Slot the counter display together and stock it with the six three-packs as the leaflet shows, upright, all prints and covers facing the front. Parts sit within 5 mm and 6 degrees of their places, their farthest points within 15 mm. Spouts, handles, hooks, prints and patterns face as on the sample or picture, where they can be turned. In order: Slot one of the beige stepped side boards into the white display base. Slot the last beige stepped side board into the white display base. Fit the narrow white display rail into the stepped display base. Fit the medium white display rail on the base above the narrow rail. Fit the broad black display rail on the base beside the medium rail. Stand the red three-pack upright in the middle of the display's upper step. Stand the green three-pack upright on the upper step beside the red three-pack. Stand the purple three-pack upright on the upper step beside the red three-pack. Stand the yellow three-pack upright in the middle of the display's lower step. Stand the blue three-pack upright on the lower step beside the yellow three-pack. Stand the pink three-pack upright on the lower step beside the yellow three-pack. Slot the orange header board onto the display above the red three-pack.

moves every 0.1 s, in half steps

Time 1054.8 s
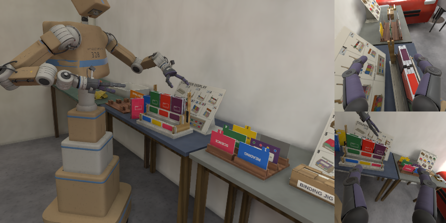C516 R446551529587520546550465421126t500426646i500574647e330540508 L524556609555552435422505438112t500565646i500436647e450538693

hold
B500500499
B501501490
B502502473
B503503456
B504503443
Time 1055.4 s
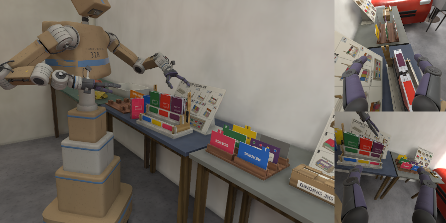C516 R440551525590520539544465417126t500426646i500574647e324540512 L524556599550552431418505443112t500565646i500436647e456538689

B504504438
B504504442
L497496504 B503503451
B502502467
hold
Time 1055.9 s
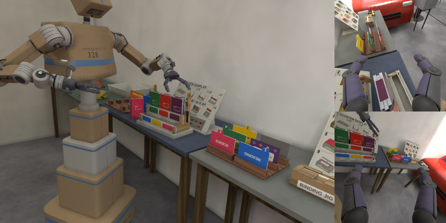C516 R425551516596520522528465411126t500426646i500574647e307540525 L521556574537552423409505460112t500565646i500436647e471538674

hold
L501498506 B500500500
L510498524500504500500
L521500547500508500500
L531500572499512498500
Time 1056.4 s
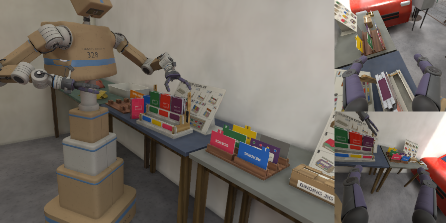C516 R424551516596520521527465410126t500426646i500574647e307540526 L523557578534552422407505463112t500565646i500436647e472537677

L536498589499514498500
L536494598500514500500
L534490604502514499500
L530488606502514499500
L528484605500512500500
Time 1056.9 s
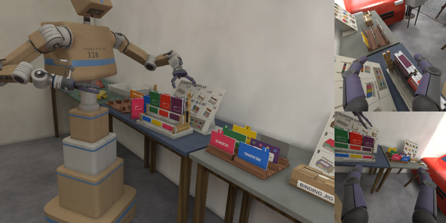C516 R424551516596520522527465410126t500426646i500574647e307540526 L532556603525552419404506474112t500565646i500436647e474531693

L523484605501512502500
L518482607500510500500
L513482607500510500500
L510484609500510500500e501446551
L506484606498508501500e497442553
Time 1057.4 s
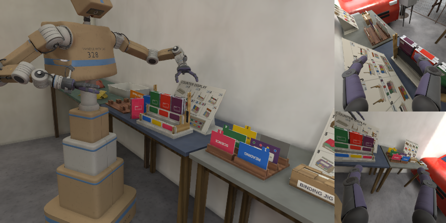C516 R424551516596520522527465410126t500426646i500574647e307540526 L537552631517552416402506484112t500565646i500436647e475520707

L502488606497508499500e495444547
L496492609497508499500e493442544
L491496607497506499500e491448536
L486502606497506499500e494452528
L479510605500506500500e496456518
